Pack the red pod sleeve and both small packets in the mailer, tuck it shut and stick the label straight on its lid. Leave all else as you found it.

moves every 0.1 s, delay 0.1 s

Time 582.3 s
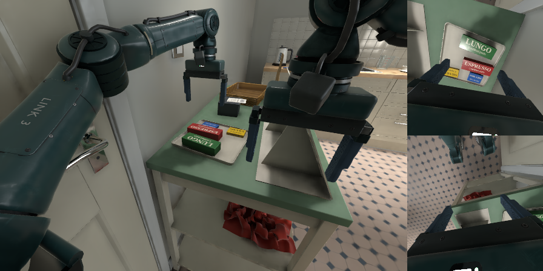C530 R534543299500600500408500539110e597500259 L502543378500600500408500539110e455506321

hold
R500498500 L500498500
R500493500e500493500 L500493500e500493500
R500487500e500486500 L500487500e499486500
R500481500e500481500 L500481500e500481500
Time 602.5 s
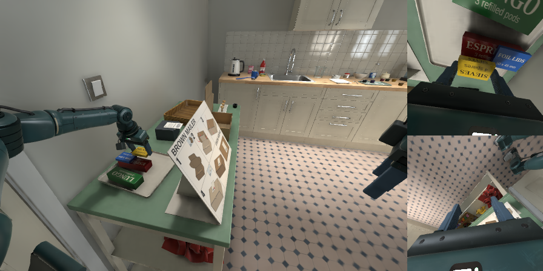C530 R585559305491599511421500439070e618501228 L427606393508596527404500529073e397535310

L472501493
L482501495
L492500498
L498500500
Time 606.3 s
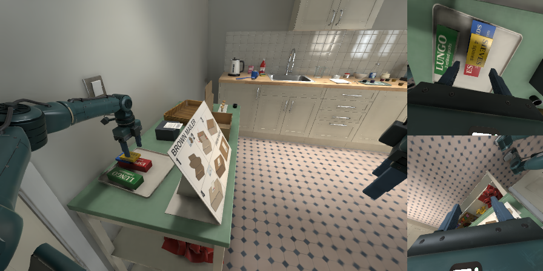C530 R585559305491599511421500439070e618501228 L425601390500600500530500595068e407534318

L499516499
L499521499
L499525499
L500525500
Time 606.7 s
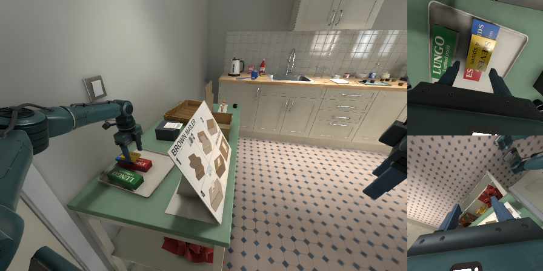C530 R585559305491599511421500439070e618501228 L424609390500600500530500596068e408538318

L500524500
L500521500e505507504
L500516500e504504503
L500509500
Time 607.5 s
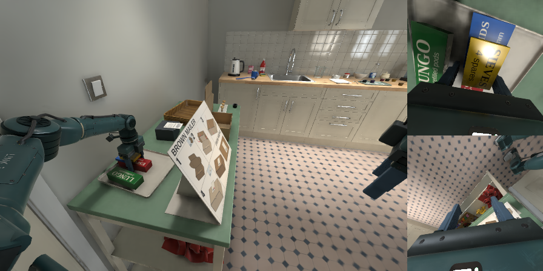C530 R585559305491599511421500439070e618501228 L424621390500600500530500596068e410542320

hold
L500500500
hold
hold
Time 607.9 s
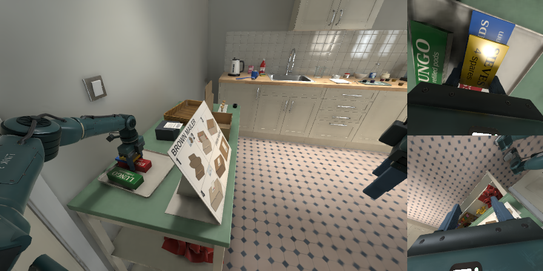C530 R585559305491599511421500439070e618501228 L424621389500600500530500596050e410542320

hold
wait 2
L500495500
L501489499
L502480499
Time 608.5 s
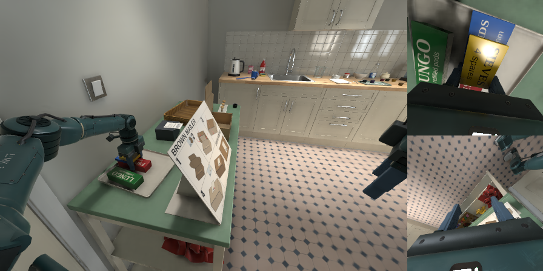C530 R585559305491599511421500439070e618501228 L424619389500600500530500596049e409540319

L502472498
L502468497
L502470497
L501478498
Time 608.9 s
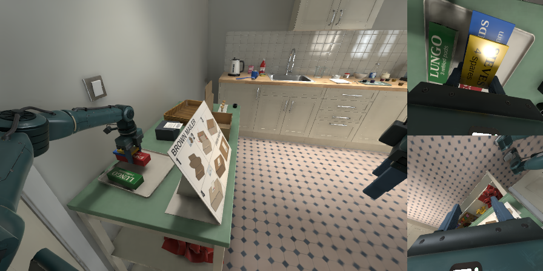C530 R585559305491599511421500439070e618501228 L425607389500600500530500596049e406536317

L501486499e500492500
L501493500
hold
hold
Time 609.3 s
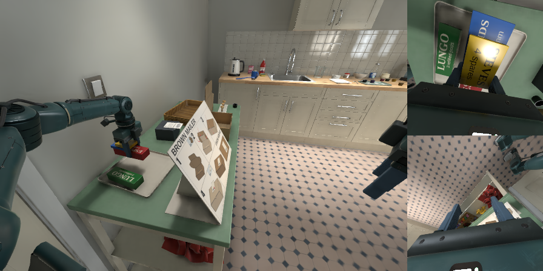C530 R585559305491599511421500439070e618501228 L426602388500600500530500596049e406533317

hold
L502493499
L505485497
L509472495
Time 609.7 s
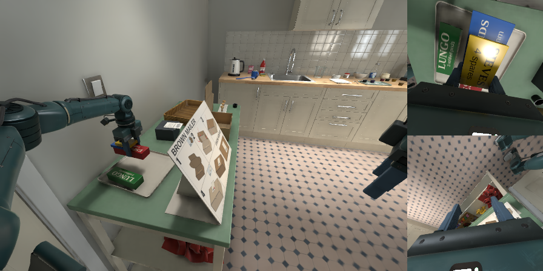C530 R585559305491599511421500439070e618501228 L427599388500600500530500596049e405532316

L512462493
L514456492
L515454492e502481498
L516454491e503480497
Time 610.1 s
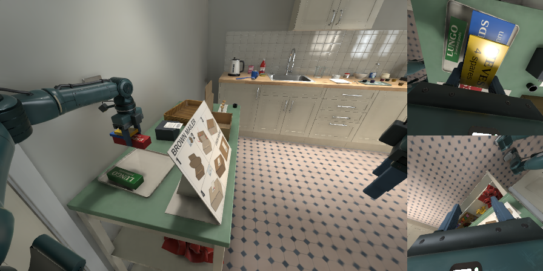C530 R585559305491599511421500439070e618501228 L432581384500600500530500596049e404526314

L518456489
L521459488
L524461487
L527463485
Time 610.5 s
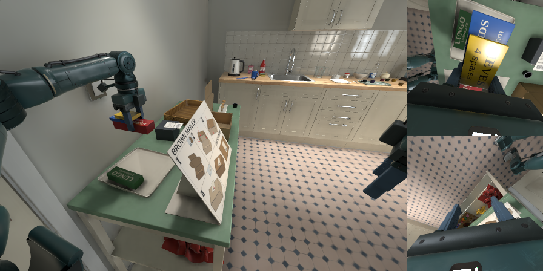C530 R585559305491599511421500439070e618501228 L441562379500600500530500595049e406519313

L530465483e509483500
L532469482e511482500
L534473482e512484501
L536478482500499500500e513487502
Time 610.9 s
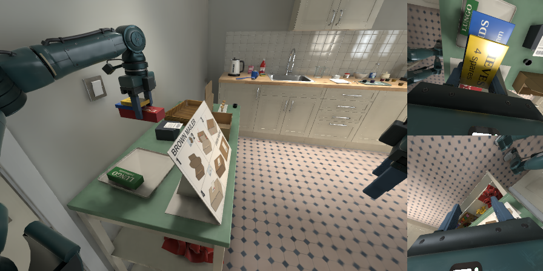C530 R585559305491599511421500439070e618501228 L455548371500600500530500595049e410512313

L537482482e514488502
L538487482e516489503
L540491482500499499500e517490504
L541496482e519491505
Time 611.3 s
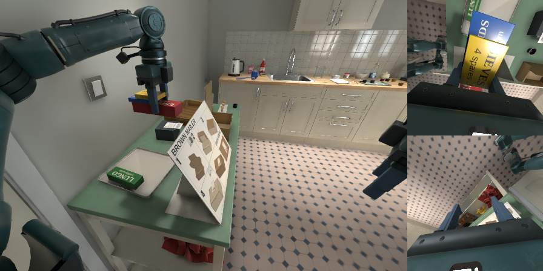C530 R585559305491599511421500439070e618501228 L472542363500600500528500596049e417507315

L541499483500499500500e521492505
L540500483e522492505
L537499484500499500500e521493504
L527499488e516495502
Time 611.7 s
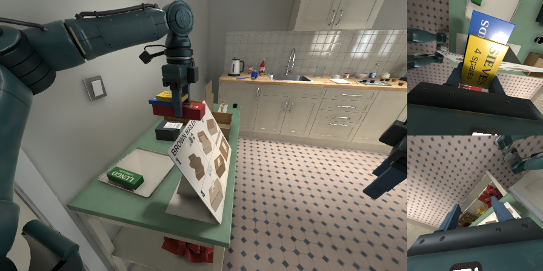C530 R585559305491599511421500439070e618501228 L489542356499600500527500596049e427503317

L517499493e510497501
L508499497e505498501
L502500499e501499500
hold
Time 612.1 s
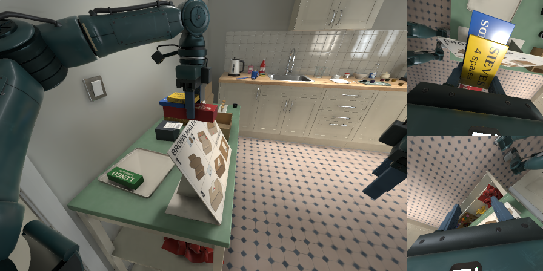C530 R585559305491599511421500439070e618501228 L494542354500600500527500596049e430502317

hold
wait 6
B500499501
B501497503
B501496505
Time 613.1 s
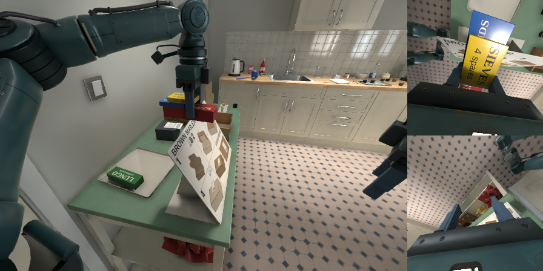C530 R585559305491599511421500439070e618501228 L494542354500600500527500596049e430502317

B501495506
B501494507
B502493509
B502492510
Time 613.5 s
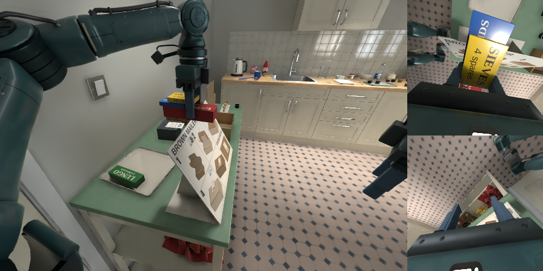C530 R585559305491599511421500439070e618501228 L494542354500600500527500596049e430502317

L500500501 B502491510
B502490511
B503490511
B503490511
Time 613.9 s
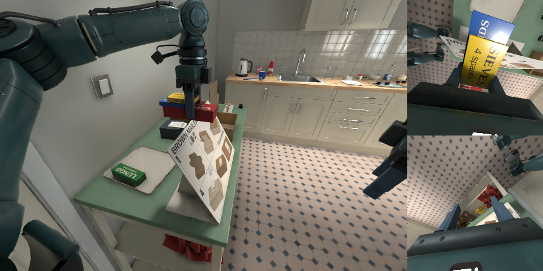C530 R585559305491599511421500439070e618501228 L494542354500600500527500596049e430502317

L500500500 B502490511
B502490512
B502491511
B502491510
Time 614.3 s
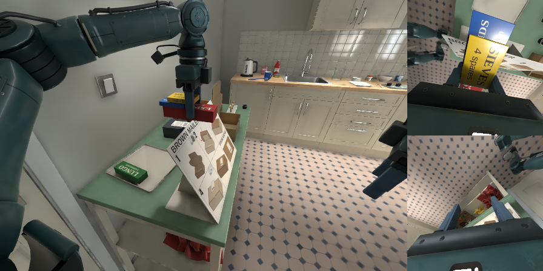C530 R585559305491599511421500439070e618501228 L494542354500600500527500596049e430502317

B502492509
B502493508
B502494507
B501496505
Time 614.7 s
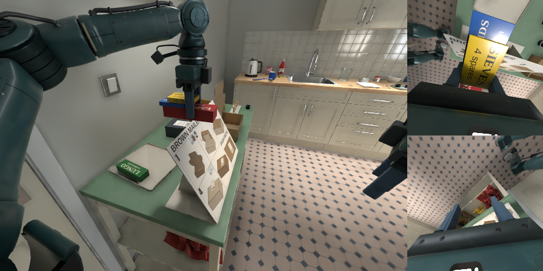C530 R585559305491599511421500439070e618501228 L494542354500600500527500596049e430502317

B501497504
hold
hold
B500499501
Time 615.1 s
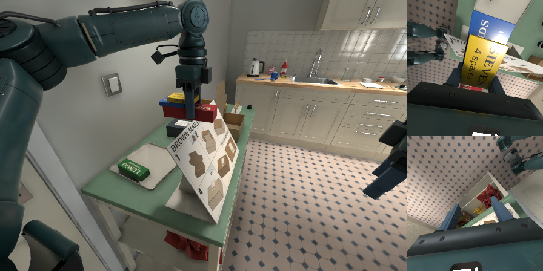C530 R585559305491599511421500439070e618501228 L494542354500600500527500596049e429502317

B500497503
B501496504
B501495505
B501494507
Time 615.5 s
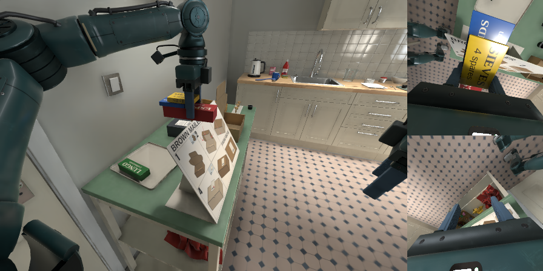C530 R585559305491599511421500439070e618501228 L494542354500600500527500596049e430502317

B502493508
B502492509
B502491510
B502490511
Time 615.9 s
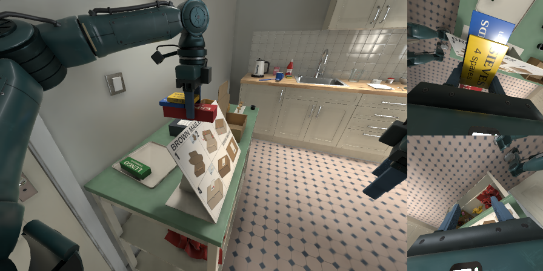C530 R585559305491599511421500439070e618501228 L494542354500600500527500596049e430502317

B503490511
B503490512
B502491512
B502491511
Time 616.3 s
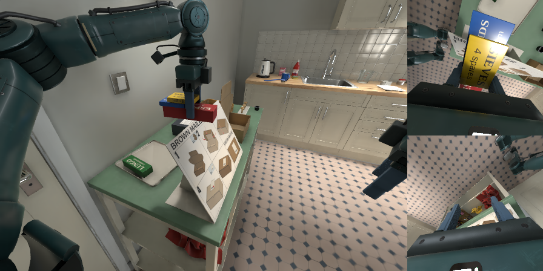C530 R585559305491599511421500439070e618501228 L494542354500600500527500596049e429502317

B502491510
B502491510
B502492509
B502493508
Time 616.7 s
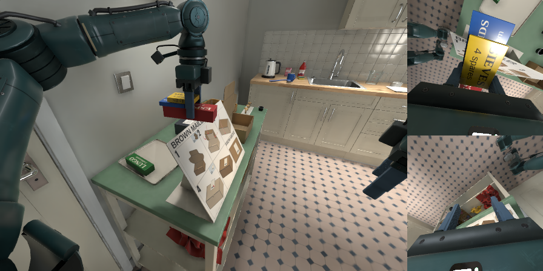C530 R585559305491599511421500439070e618501228 L494542354500600500527500596049e429502317

B501494507
B501495505
B501497504
B501498502
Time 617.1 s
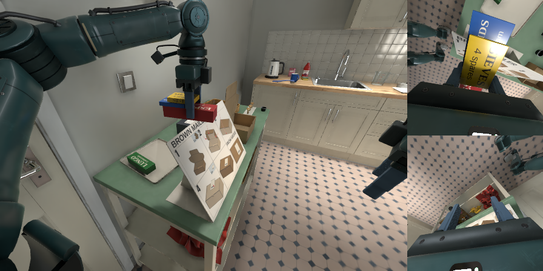C530 R585559305491599511421500439070e618501228 L494542354500600500527500596049e429502317

hold
B500499501
B500498503
B501496504
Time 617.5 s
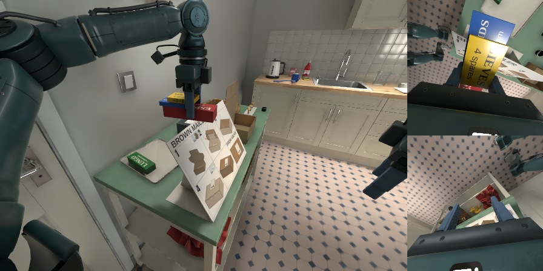C530 R585559305491599511421500439070e618501228 L494542354500600500527500596049e430502317

B501495506
B501494507
B502493508
B502492509
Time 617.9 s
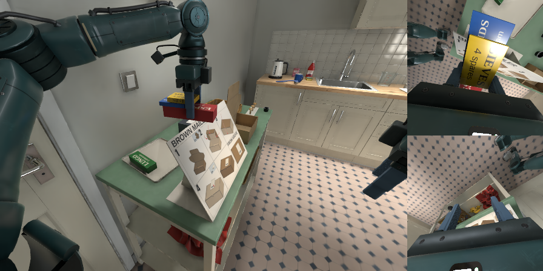C530 R585559305491599511421500439070e618501228 L494542354500600500527500596049e430502317

B502491510
B502491511
B503490511
B503490511
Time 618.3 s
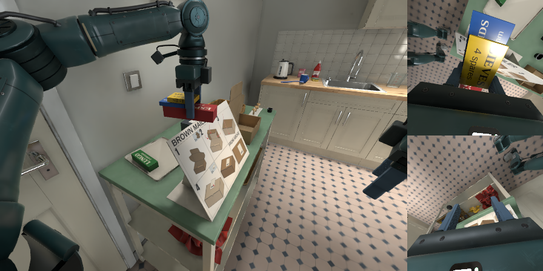C530 R585559305491599511421500439070e618501228 L494542354500600500527500596049e430502317

B502490512
B502490512
B502491511
B502491510
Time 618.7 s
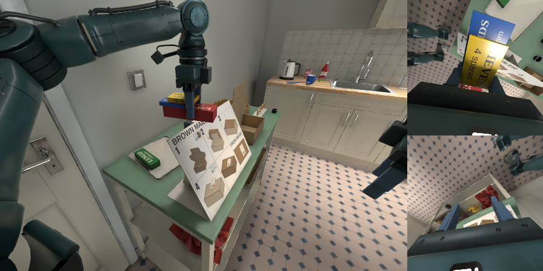C530 R585559305491599511421500439070e618501228 L494542354500600500527500596049e430502317

B502492509
B502493508
B502494507
B501495506
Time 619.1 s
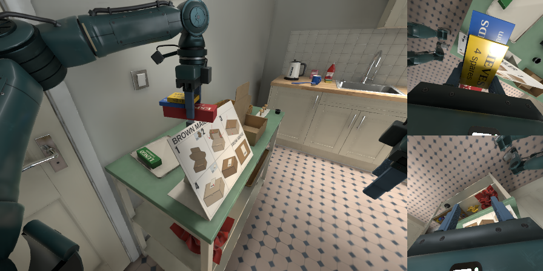C530 R585559305491599511421500439070e618501228 L494542354500600500527500596049e430502317

B501496504
B501498502
hold
B500499501
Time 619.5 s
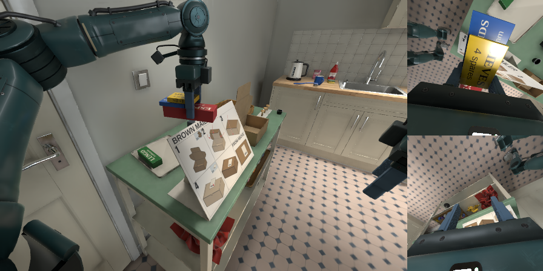C530 R585559305491599511421500439070e618501228 L494542354500600500527500596049e429502317

B500498502
B500497504
B501495505
B502494507
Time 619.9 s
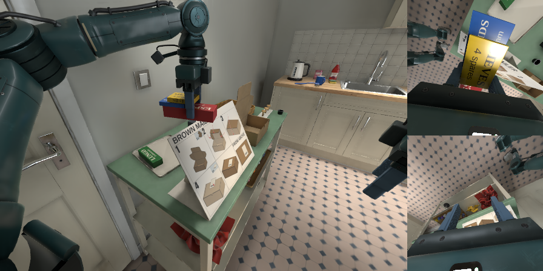C530 R585559305491599511421500439070e618501228 L494542354500600500527500596049e430502317

B502493508
B502492509
B502492510
B502491511
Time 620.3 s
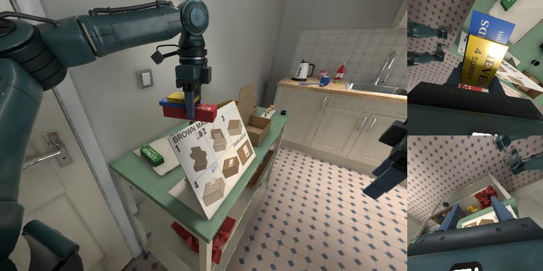C530 R585559305491599511421500439070e618501228 L494542354500600500527500596049e430502317

B502490511
B502490511
B502490511
B503490511
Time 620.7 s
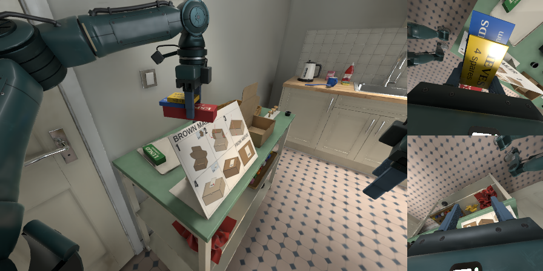C530 R585559305491599511421500439070e618501228 L494542354500600500527500596049e430502317

B503491511
B502491511
B502492510
B502492508
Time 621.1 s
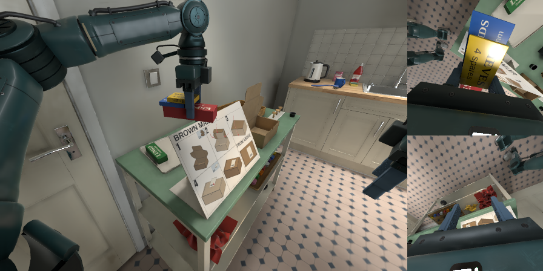C530 R585559305491599511421500439070e618501228 L494542354500600500527500596049e430502317

B501493507
B501495506
B501496505
B501497504
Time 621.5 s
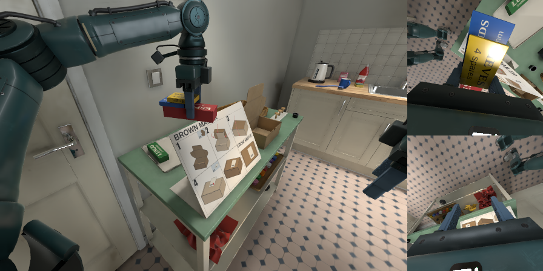C530 R585559305491599511421500439070e618501228 L494542354500600500527500596049e430502317

hold
hold
B500499501
B501497503
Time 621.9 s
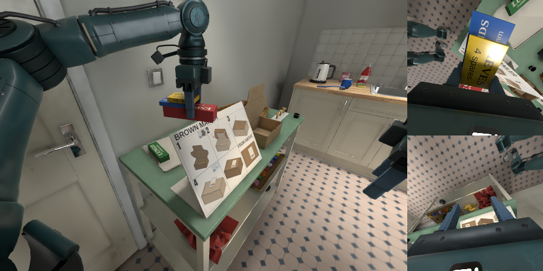C530 R585559305491599511421500439070e618501228 L494542354500600500527500596049e430502317

B501496505
B501495506
B501493507
B502492509
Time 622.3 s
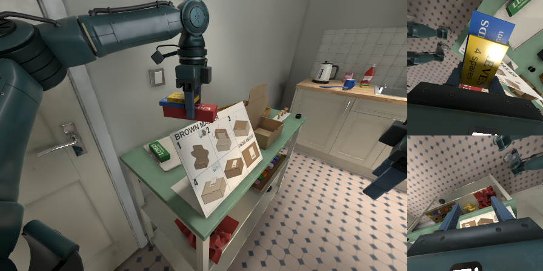C530 R585559305492599511421500439070e618501228 L494542354500600500527500596049e430502317

B502492510
B502491510
B502490511
B503490511
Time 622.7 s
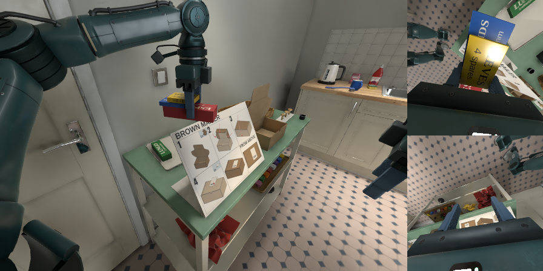C530 R585559305491599511421500439070e618501228 L494542354500600500527500596049e430502317

B503490511
B502490511
B502491511
B502491511
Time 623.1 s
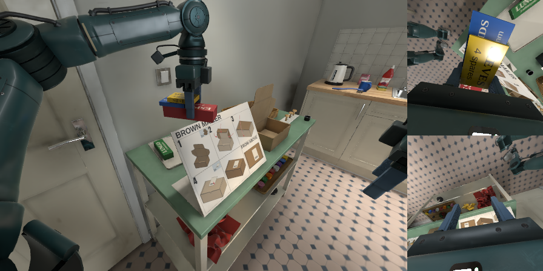C530 R585559305491599511421500439070e618501228 L494542354500600500527500596049e430502317

B502491510
B502492509
B502494508
B502495506
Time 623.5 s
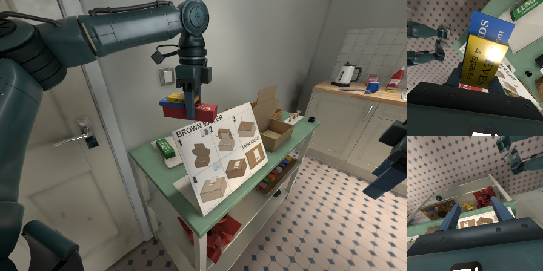C530 R585559305491599511421500439070e618501228 L494542354500600500527500596049e429502317

B501496505
B500497504
B500498502
hold
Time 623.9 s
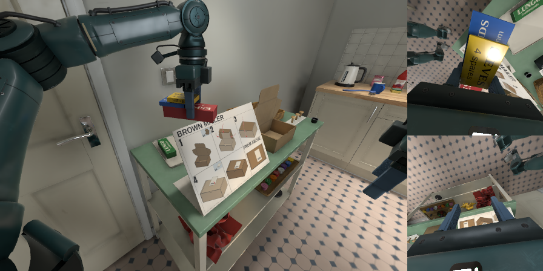C530 R585559305491599511421500439070e618501228 L494542354500600500527500596049e430502317

B501499501
B501497503
B501496505
B501495506
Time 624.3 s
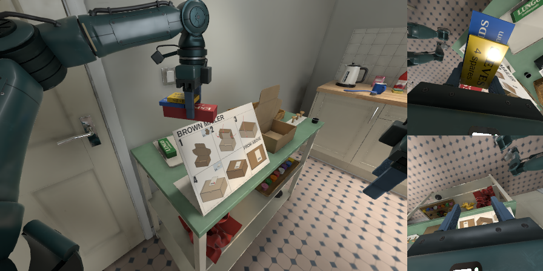C530 R585559305491599511421500439070e618501228 L494542354500600500527500596049e430502317

B501494507
B502492508
B502491509
B502491510
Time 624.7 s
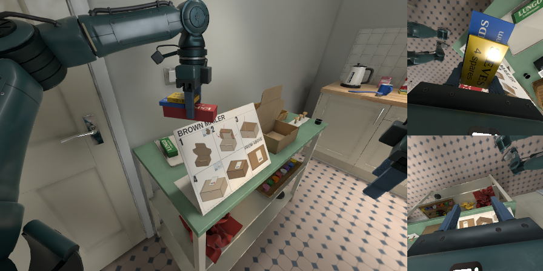C530 R585559305491599511421500439070e618501228 L494542354500600500527500596049e430502317

B502491511
B503490512
B503490512
B502490511
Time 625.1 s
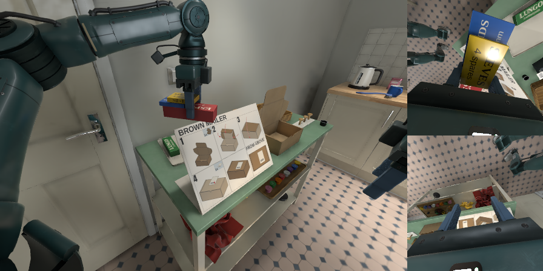C530 R585559305491599511421500439070e618501228 L494542354500600500527500596049e430502317

B502491511
B502491511
B502491510
B502492509
